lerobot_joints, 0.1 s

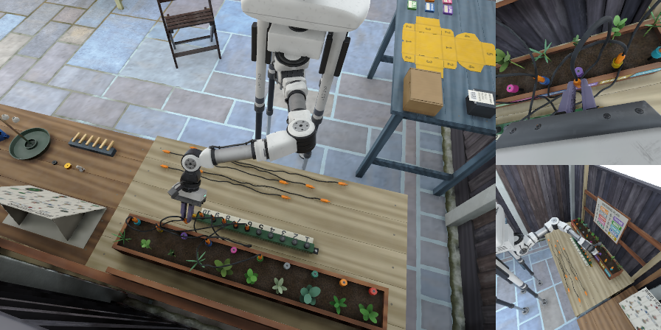R joints -23 102 97 94 -62 -70 -78, 881 -217 185, 64 -1 -77, -2 -100 -1, 12. Torso joints 651. Base. Camera 1146 114 1151, -48 -16 -86, -29 96 -2
{"j1.pos": -23.0, "j2.pos": 101.8, "j3.pos": 97.4, "j4.pos": 93.8, "j5.pos": -62.3, "j6.pos": -70.2, "j7.pos": -77.9, "grip.pos": 11, "t1.pos": 651.1, "forward.pos": 0.0, "left.pos": 0.0, "turn_left.pos": 0.0}

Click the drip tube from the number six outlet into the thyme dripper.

{"j1.pos": -21.3, "j2.pos": 101.3, "j3.pos": 99.0, "j4.pos": 88.3, "j5.pos": -61.8, "j6.pos": -67.0, "j7.pos": -75.8, "grip.pos": 0, "t1.pos": 650.6, "forward.pos": 0.1, "left.pos": 0.1, "turn_left.pos": 0.0}
